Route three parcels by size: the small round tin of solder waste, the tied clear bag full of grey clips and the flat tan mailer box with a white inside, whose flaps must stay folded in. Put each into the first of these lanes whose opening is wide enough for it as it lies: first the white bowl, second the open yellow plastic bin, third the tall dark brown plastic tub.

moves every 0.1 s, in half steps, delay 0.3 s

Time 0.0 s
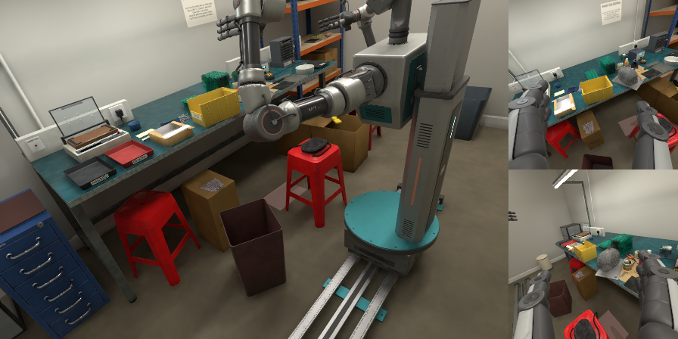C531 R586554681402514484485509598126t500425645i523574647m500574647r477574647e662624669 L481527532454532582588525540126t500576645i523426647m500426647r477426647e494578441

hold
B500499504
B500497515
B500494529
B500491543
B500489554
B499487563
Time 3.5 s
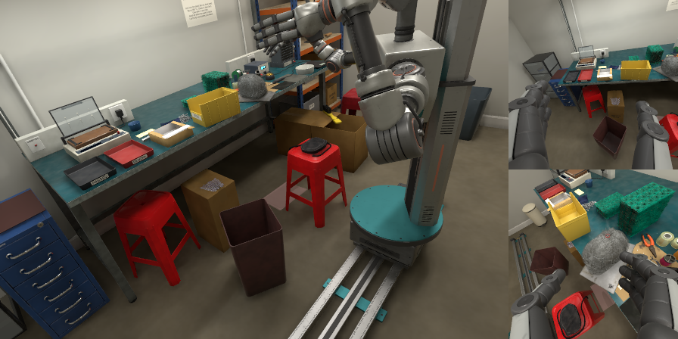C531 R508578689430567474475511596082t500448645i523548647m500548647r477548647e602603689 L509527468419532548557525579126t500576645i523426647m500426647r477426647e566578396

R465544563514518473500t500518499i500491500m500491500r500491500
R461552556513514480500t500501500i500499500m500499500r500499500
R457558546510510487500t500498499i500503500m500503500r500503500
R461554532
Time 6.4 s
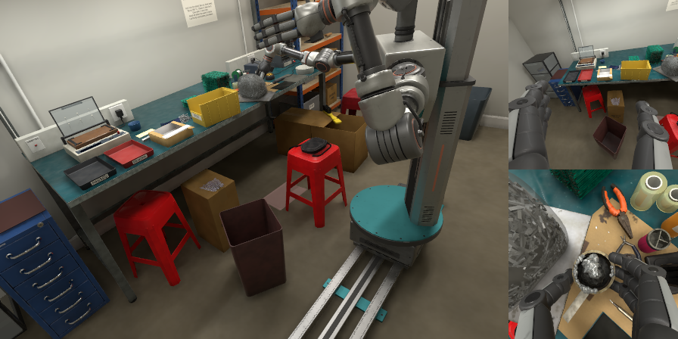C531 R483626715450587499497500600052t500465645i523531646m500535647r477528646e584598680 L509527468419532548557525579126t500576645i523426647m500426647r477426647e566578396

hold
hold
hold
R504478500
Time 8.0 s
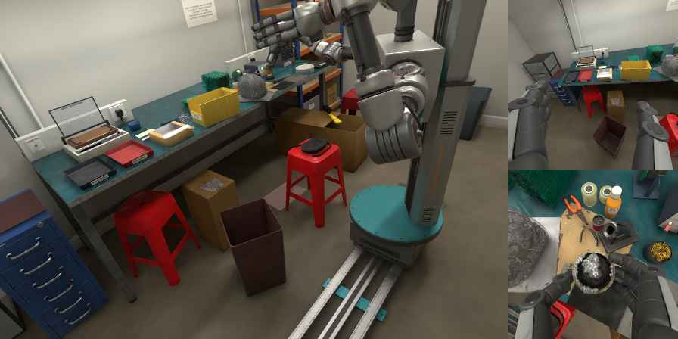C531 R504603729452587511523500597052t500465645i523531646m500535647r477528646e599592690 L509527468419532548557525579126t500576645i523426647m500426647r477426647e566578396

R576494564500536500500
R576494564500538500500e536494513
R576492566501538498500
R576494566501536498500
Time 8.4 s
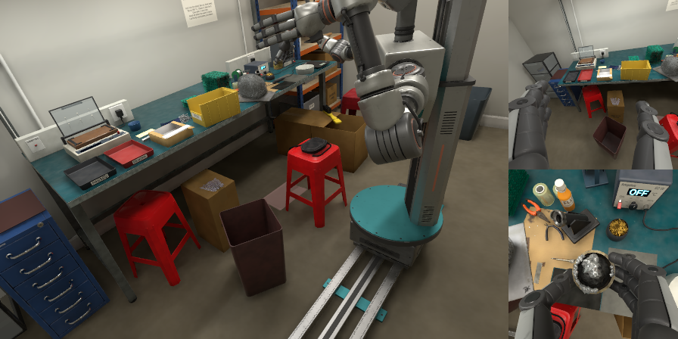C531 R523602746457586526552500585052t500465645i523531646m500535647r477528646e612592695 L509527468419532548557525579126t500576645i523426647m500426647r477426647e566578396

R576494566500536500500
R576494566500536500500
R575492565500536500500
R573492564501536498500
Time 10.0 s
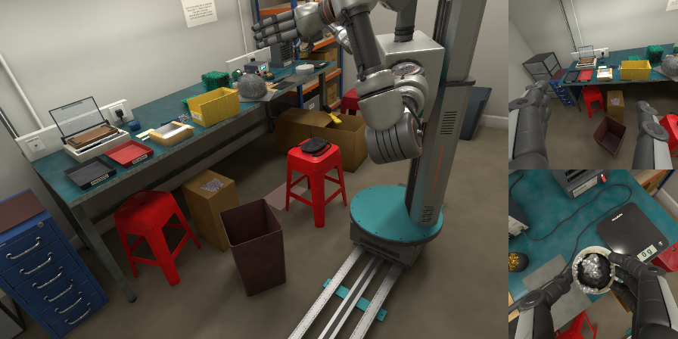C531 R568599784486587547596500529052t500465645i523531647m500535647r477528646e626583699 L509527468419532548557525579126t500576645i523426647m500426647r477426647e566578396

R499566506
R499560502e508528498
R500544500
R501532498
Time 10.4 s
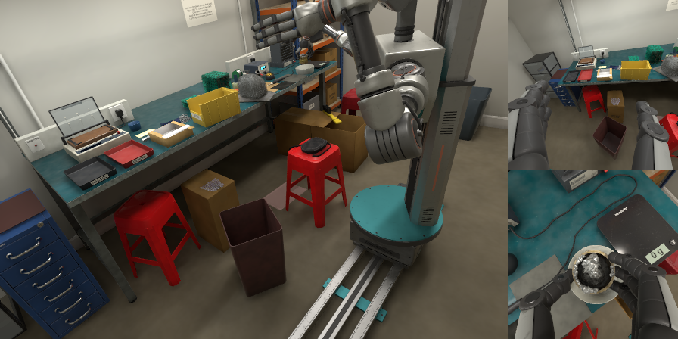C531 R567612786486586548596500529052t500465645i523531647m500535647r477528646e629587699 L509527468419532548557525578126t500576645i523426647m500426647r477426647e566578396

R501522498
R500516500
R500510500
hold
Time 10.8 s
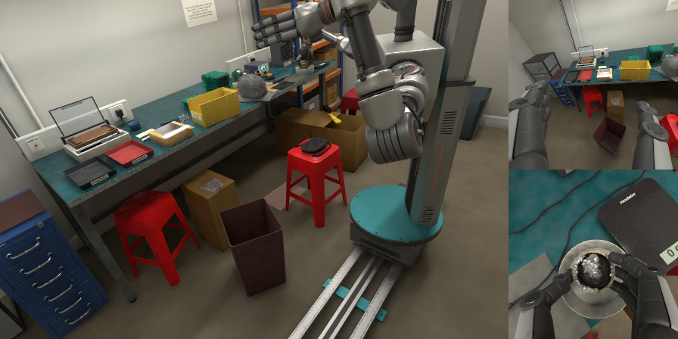C531 R567623786486586548596500529052t500465645i523531647m500535647r477528646e630592698 L509527468419532548557525579126t500576645i523426647m500426647r477426647e566578396

hold
Rt500510498i500495499m500493499r500496499
Rt500499500i500499500m500499500r500499500
Ri500501500m500501500r500501500
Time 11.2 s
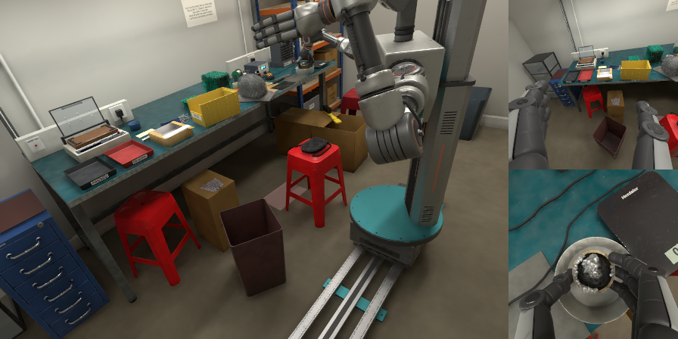C531 R567625786485586548596500529052t500465645i523531646m500535647r477528646e631593698 L509527468419532548557525579126t500576645i523426647m500426647r477426647e566578396

Rt500499500i500502500m500502500r500502500
Rt500499500i500503500m500503500r500503500
Rt500498500i500503500m500503500r500503500
Rt500491500i500509500m500508500r500512500
Ri500509500m500506500r500512500
Rt500495500m500503500
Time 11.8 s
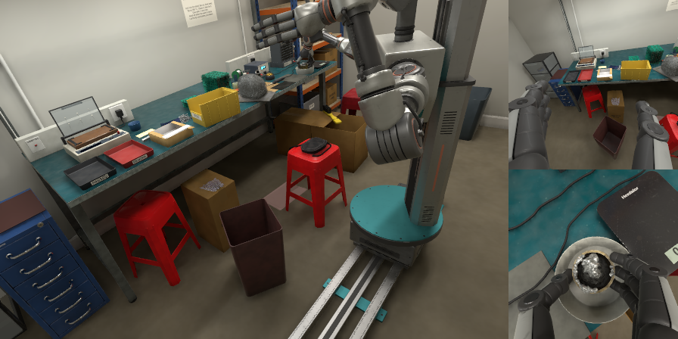C531 R567625786485586548596500529057t500462645i523533647m500538647r477530647e631593698 L509527468419532548557525579126t500576645i523426647m500426647r477426647e566578396

Rt500498500
hold
hold
R501488498
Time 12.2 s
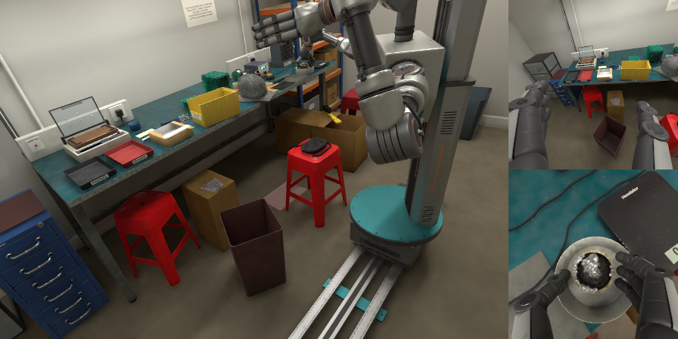C531 R567625786485586548596500529070t500456645i523542647m500543647r477542647e631593698 L509527468419532548557525579126t500576645i523426647m500426647r477426647e566578396

R500466496
R504446490t500495500i500506500m500505500r500506500
R507438485t500489500i500511500m500511500r500511500
R513434475t500484500i500516500m500516500r500516500
R523432460t500482500i500517500m500518500r500517500
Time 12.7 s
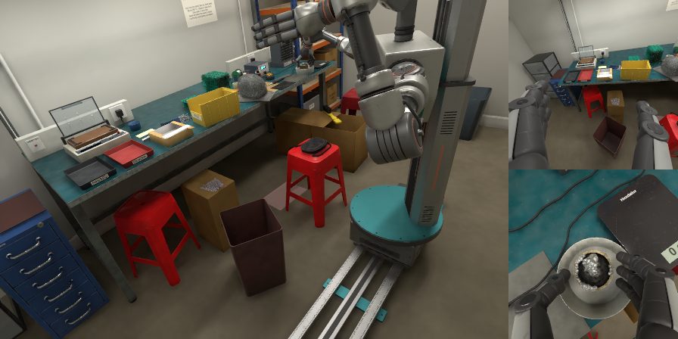C531 R567621786485586548596500529070t500456645i523542647m500543647r477542647e631592699 L509527468419532548557525579126t500576645i523426647m500426647r477426647e566578396

R531432446t500480500i500514500m500517500r500517500
R538434439498498499500t500484500i500512500m500513500r500513500
R545440436496494500500i500508500m500509499
R551446433494488499500i500508500m500506500r500506500
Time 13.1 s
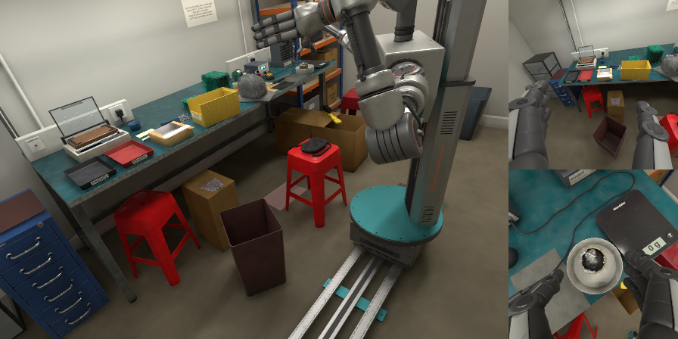C531 R570607780485586549596500529098t500442645i523557647m500558647r477557647e636587699 L509527468419532548557525579126t500576645i523426647m500426647r477426647e566578396

R554452432492480497500t500496500m500503500r500504500e605392476
R558460433490476496500e593402468
R556470441488478497500i500501500
R545482455489482498500
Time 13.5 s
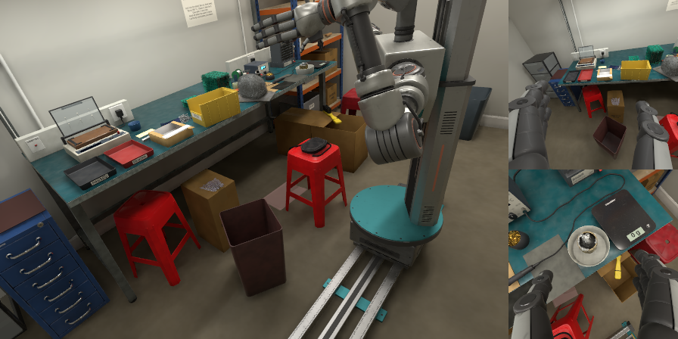C531 R579594766484587547594499533126t500427645i523571647m500572647r477571647e654575698 L509527468419532548557525579126t500576645i523426647m500426647r477426647e566578396

R529492473492488497500
R512496489496494500500
hold
hold
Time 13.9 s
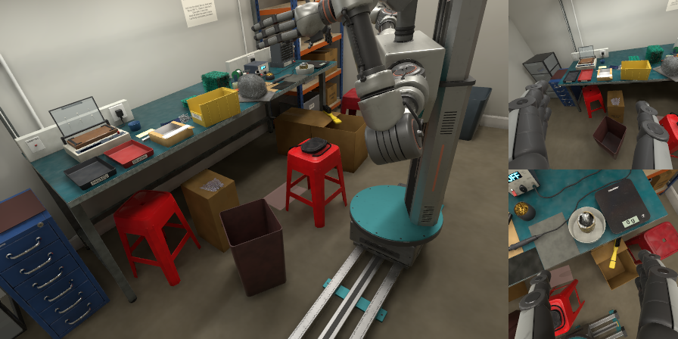C531 R590587752480590539588499547126t500424645i523574647m500574647r477574647e671559691 L509527468419532548557525579126t500576645i523426647m500426647r477426647e566578396

hold
B501503502
B506511510
B513521521
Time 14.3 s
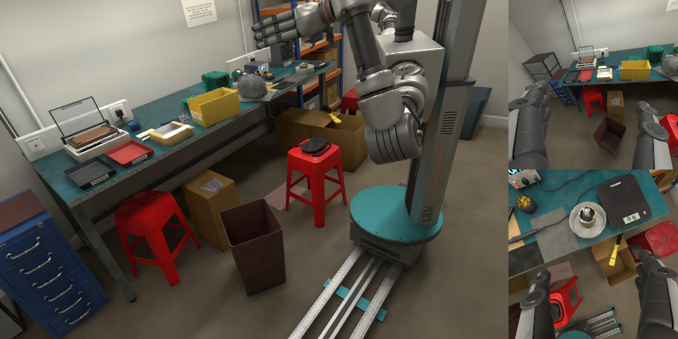C531 R592586751479591537587500549126t500424645i523574647m500574647r477574647e673559691 L509527468419532548557525579126t500576645i523426647m500426647r477426647e566578396

B518532532
B524541540
R500496496 B530547546
B533550550
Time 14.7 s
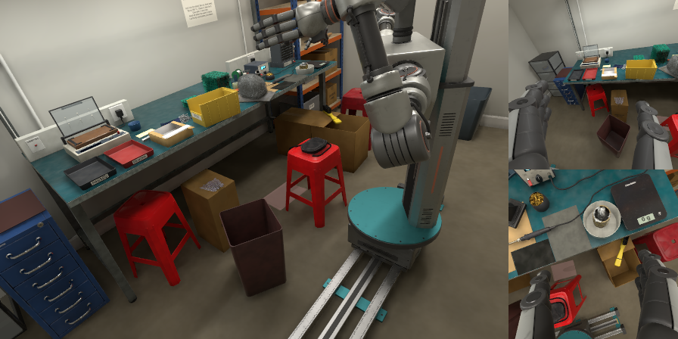C531 R578587744477591535585501553126t500424645i523574647m500574647r477574647e664559688 L508527458416532544553525581126t500576645i523426647m500426647r477426647e567578390

B536549551
B537546549
B535541545
B532533539
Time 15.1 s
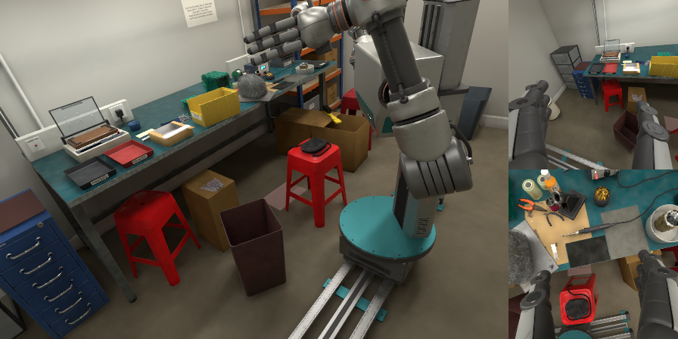C531 R531586714472591532576500565126t500424645i523574647m500574647r477574647e627559672 L503527420411532532541525588126t500576645i523426647m500426647r477426647e572578364

B526525531
B517517521
B508508510
hold
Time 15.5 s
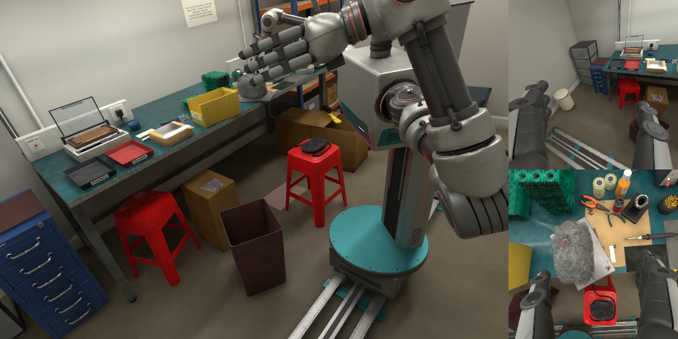C531 R490586683469591528567500574126t500424645i523574647m500574647r477574647e589559654 L501528388408532520529525592126t500576645i523426647m500426647r477426647e577578341

hold
hold
hold
hold
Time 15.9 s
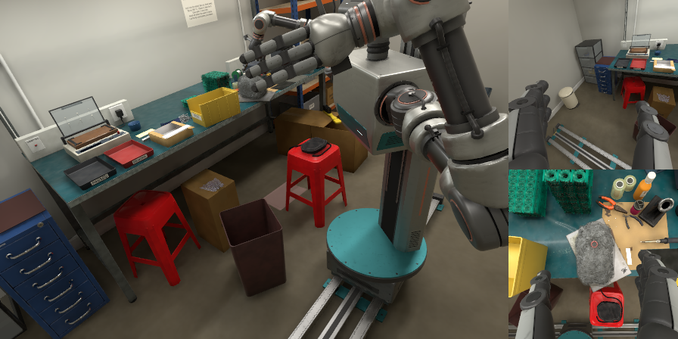C531 R482586677468591527565500576126t500424645i523574647m500574647r477574647e578558648 L501527383407532518526525593126t500576645i523426647m500426647r477426647e579578335

hold
hold
R493526507
R488552511t500503500i500497500m500497500r500497500
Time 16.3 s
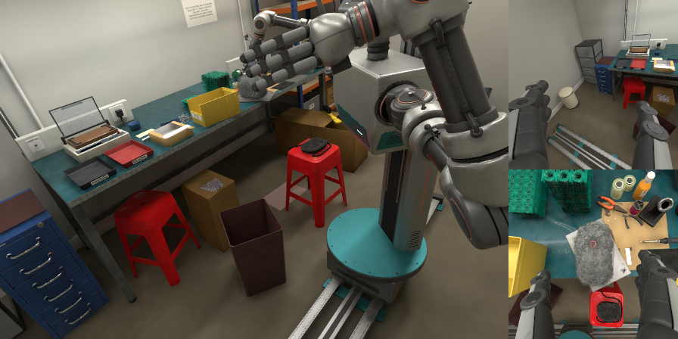C531 R482586677468591527565500576126t500424645i523574647m500574647r477574647e579559648 L501527383407532517526525593126t500576645i523426647m500426647r477426647e579578335

R483570516t500509500i500491500m500492500r500492500
R482578517t500512500i500489500m500489500r500489500
R483574516t500510499i500489499m500490499r500489499
R487564513t500508499i500490499m500490499r500489499
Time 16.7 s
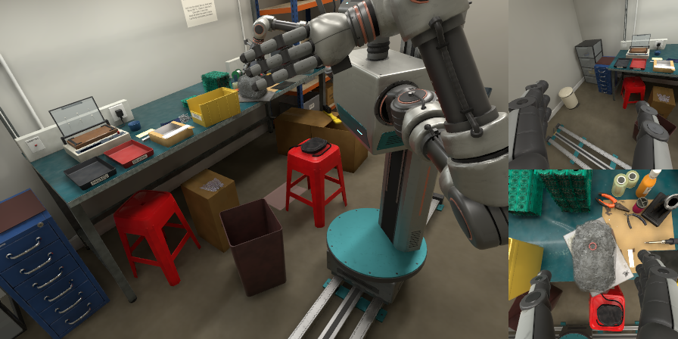C531 R480594678468591527565500576126t500426646i523572647m500572647r477572647e579560648 L501527383407532517526525593126t500576645i523426647m500426647r477426647e579578335

R489556510t500506499i500489499m500490499r500489499
R490548508t500506500i500488500m500488500r500488500
R493530503t500507499i500487500m500487500r500487500
R496518500t500497501i500493501m500493501r500493501
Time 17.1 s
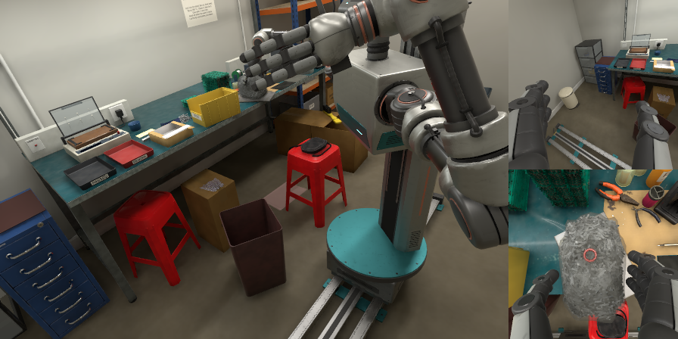C531 R477608682468591527565500576105t500437645i523559647m500560647r477559647e577562649 L501527383407532517526525593126t500576645i523426647m500426647r477426647e579578335

Rt500505501i500495501m500496501r500495501
Rt500520502i500489501m500490501r500489501
Rt500534501i500482501m500484501r500483501
Rt500536500i500480500m500481500r500481500
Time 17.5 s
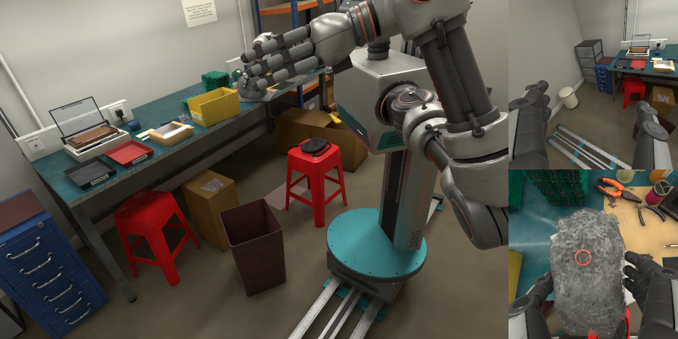C531 R476614683467590528565500576101t500434644i523553646m500553646r477553646e576563649 L502527383407532517526525593126t500576645i523426647m500426647r477426647e579578335

R497508501t500533499i500480500m500481500r500481500
Rt500531498m500482499r500481499
Rt500530498i500481499m500482499r500481499
Rt500530497i500480499r500481499
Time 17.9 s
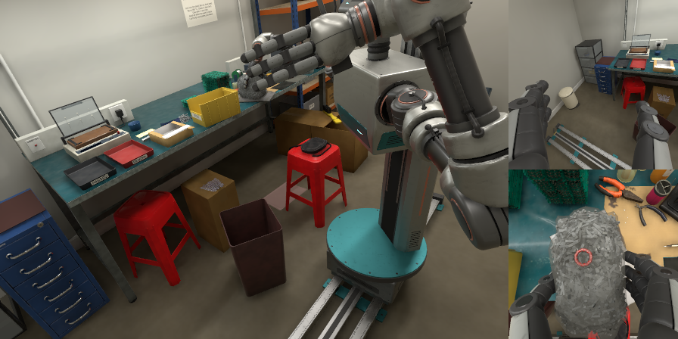C531 R476614683468590528565500576088t500444645i523551646m500550647r477550646e576563649 L502527382407532517526525593126t500576645i523426647m500426647r477426647e579578335

Rt500530497i500480499m500482499r500480499
R497502501t500530497i500480499m500482499
R498482499t500530497i500479499m500482499r500480499
R500454496t500530496m500482498r500480498
R503424495t500531496i500480498m500482498r500480498
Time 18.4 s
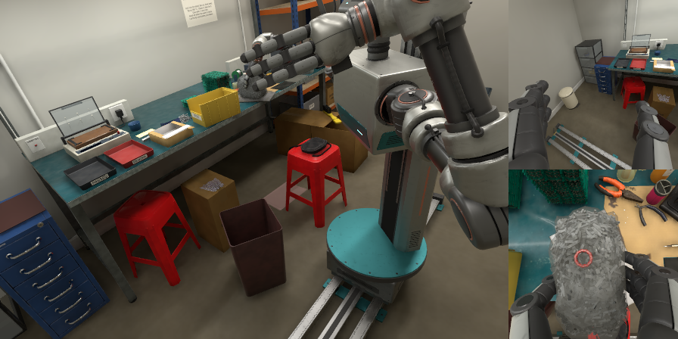C531 R476614683468590528565500576081t500448645i523548646m500547647r477547646e576563649 L502527383407532517526525593126t500576645i523426647m500426647r477426647e579578335

R509400494i500480498m500483498r500480498e493500500
R511390490500498500500t500532496m500483498
R511396493500494500500i500480498m500483498
R514424497500482500500m500483498r500480498
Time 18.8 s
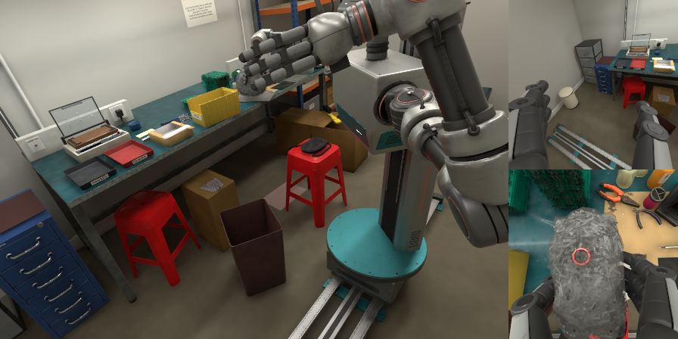C531 R476609682468591527565500576077t500449645i523545647m500543647r477545647e575563649 L501527383407533517526525593126t500576645i523426647m500426647r477426647e579578335

R519448500500470500500
R522466502501464503500i500480497
R522482502501464503500r500481497
R520488503500464500500t500532495
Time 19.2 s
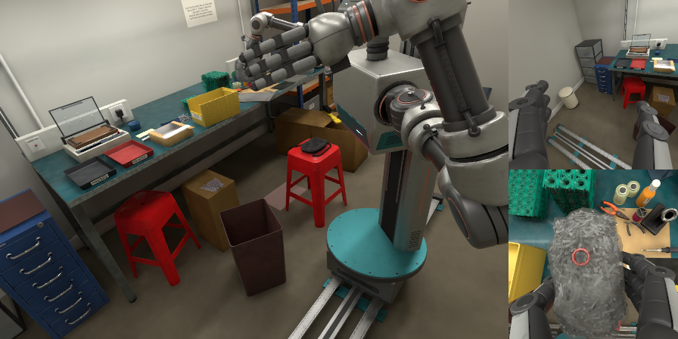C531 R478586681466591525559500581074t500449645i523544647m500542647r477543647e573563649 L501527383407532517526525593126t500576645i523426647m500426647r477426647e579578335

R518490504500464500500
R520490503500464500500m500484497r500481497
R521490504499464502500
R520490503499464502500
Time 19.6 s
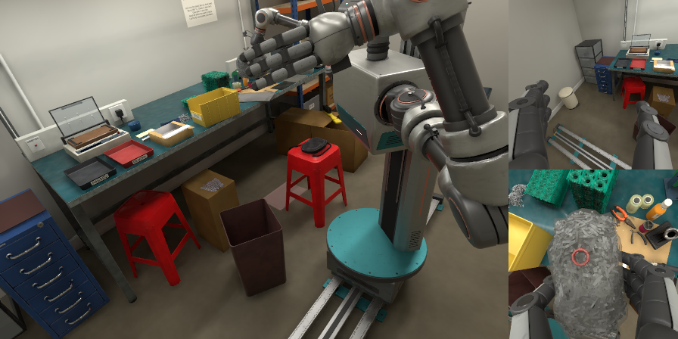C531 R482582682461591516538500593074t500449645i523543647m500541647r477542647e577562649 L501527383407532517526525593126t500576645i523426647m500426647r477426647e579578335

R520490503500464500500m500484498
R520490503500464500500
R520488503500464500500
R520488503500466500500
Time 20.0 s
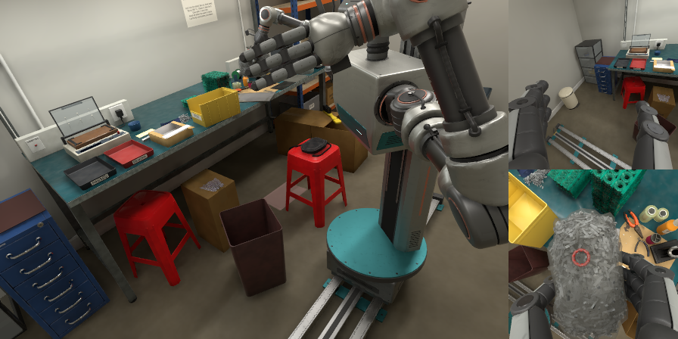C531 R486580683457590503507500600072t500451645i523543647m500540646r477542647e579563649 L501527383407532517526525593126t500576645i523426647m500426647r477426647e579578335

R517490503500468500500
R515490502500472500500
R512492500498480499500
R507494500500490500500
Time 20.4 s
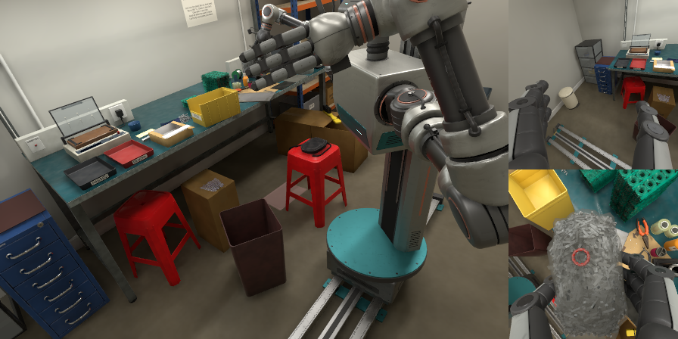C531 R490579683458590491479500598071t500451644i523542647m500540646r477542647e578564649 L501527383407532517526525593126t500576645i523426647m500426647r477426647e579578335

hold
R504494498500500500500
hold
hold
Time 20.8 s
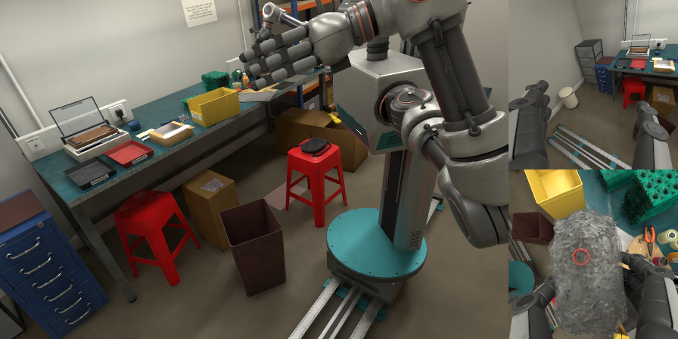C531 R492579684460590484464500593071t500451644i523542647m500540646r477542647e575564649 L501527383407532517526525593126t500576645i523426647m500426647r477426647e579578335

B500500501
B503502510
B508507525
B514513542
B520516555
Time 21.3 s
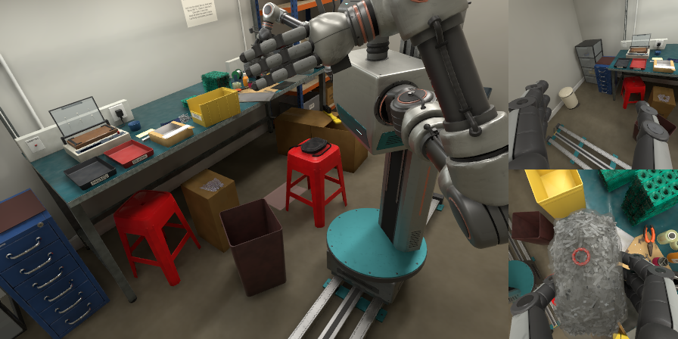C531 R492579684460590484464500593071t500451644i523542647m500540646r477542647e575564649 L501527383407532517526525593126t500576645i523426647m500426647r477426647e579578335

B523516562
B523516562
B521514557
B518509546
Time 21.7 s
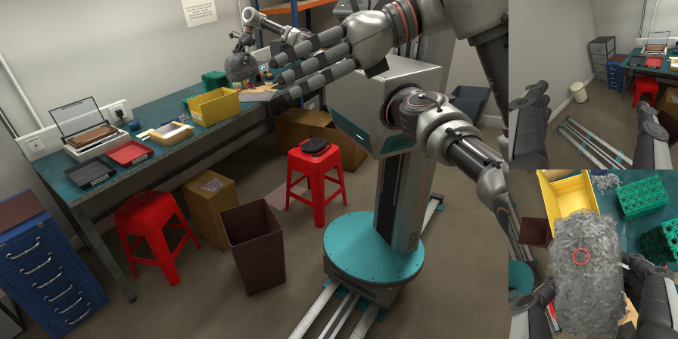C531 R461578659463590479451500587071t500451644i523542647m500540646r477542647e552564639 L512527363405532504512525596126t500576645i523426647m500426647r477426647e593578328

B512505531
B505503513
hold
Rr500481497
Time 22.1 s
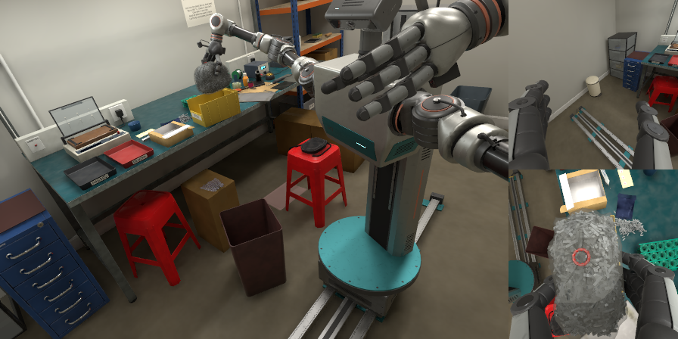C531 R427578627467591473438500578071t500451644i523542647m500540646r477542647e519564621 L526528343406532489497525597126t500576645i523426647m500426647r477426647e613578321

hold
R499496497
hold
hold
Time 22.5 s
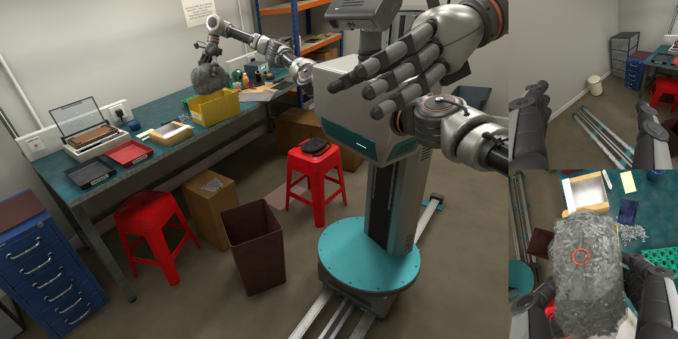C531 R426578626467590473437500578071t500451644i523542647m500540646r477542647e515564618 L528527343406532488496525597126t500576645i523426647m500426647r477426647e616578321

hold
hold
hold
R504516498
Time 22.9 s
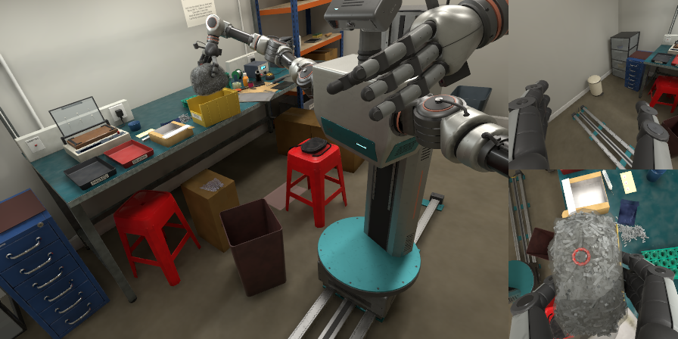C531 R426579626467590473437500578071t500451644i523542647m500540646r477542647e515564618 L527527343406532488496525597126t500576645i523426647m500426647r477426647e616578321

R506540499502500501500
R504556500
R504564500
R503566499
R503566499
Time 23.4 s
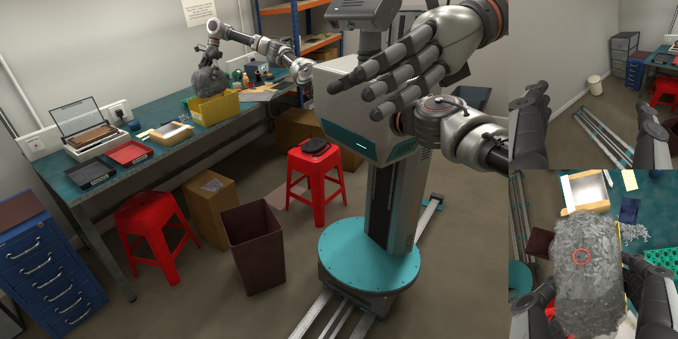C531 R426582625467590473437500578071t500451644i523542647m500540646r477542647e518565619 L527527342406532488496525597126t500576645i523426647m500426647r477426647e616578321

R503564499
R503560499
R503546499
R503532499
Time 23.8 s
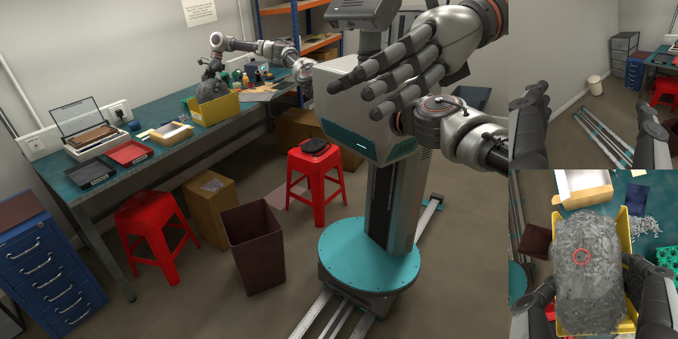C531 R426600626467590474437500578071t500451644i523542647m500540646r477542647e523567621 L527527343406532488496525597126t500576645i523426647m500426647r477426647e616578321

R501522498
R501514498
R503506499
Rt500531496
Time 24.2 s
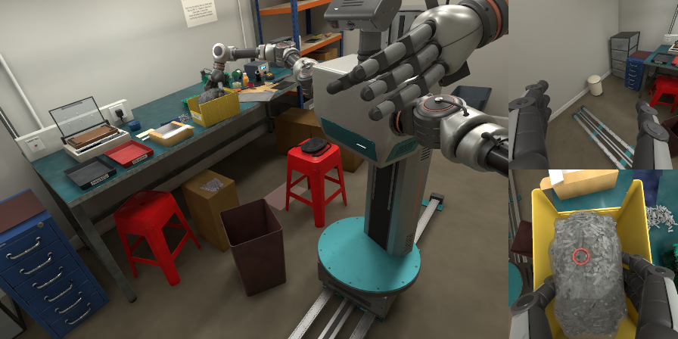C531 R426612626467590473437500578071t500451644i523542647m500540646r477542647e526569622 L527527343406532488496525597126t500576645i523426647m500426647r477426647e616578321

R500504500
Rm500484498
R500496500
hold
